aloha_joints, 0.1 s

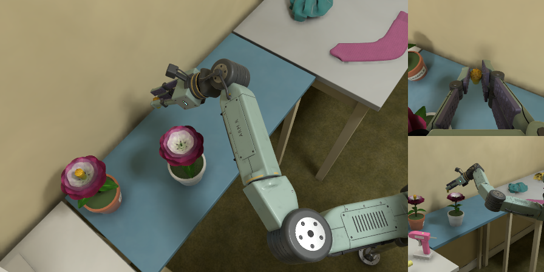R joints -64 105 79 96 122 73 -65, 897 220 210, 72 38 -59, 46 -89 0, 20. Torso joints 531. Base. Camera 411 483 942, 37 -31 -87, -73 -68 -8
[-1.123, 1.833, 1.385, 1.667, 2.128, 1.273, -1.141, 0.16, 0.531, 0.000, 0.000, 0.000]

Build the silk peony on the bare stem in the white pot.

[-1.221, 1.867, 1.310, 1.741, 2.058, 1.307, -1.109, 0.08, 0.531, 0.000, 0.000, 0.000]
